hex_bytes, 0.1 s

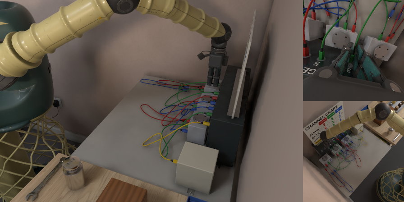R 292 547 997, 0 100 1, 38 -1 93, 13. Base. Camera 709, 0 55 83, 100 0 0

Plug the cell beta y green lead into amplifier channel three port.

7E87FF7FE800800800FFF800800800
